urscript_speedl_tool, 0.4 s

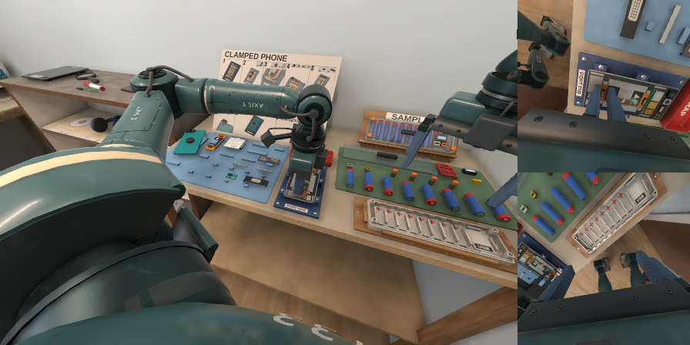R 309 216 244, 0 100 0, 67 0 -74, 110. L 101 351 362, 0 100 0, 35 0 94, 12. Base. Head 48 40. Camera 391, 0 64 77, 100 0 0

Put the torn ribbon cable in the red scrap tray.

speedl(in_tool([0.000, 0.000, 0.000, 0.00, 0.00, 0.00]), a=5) # right
rq_move(0) # right
speedl(in_tool([0.000, 0.000, 0.001, 0.00, 0.00, 0.00]), a=5) # left
rq_move(254) # left
set_base([0.000, 0.000, 0.000])
set_head([0.00, 0.00])
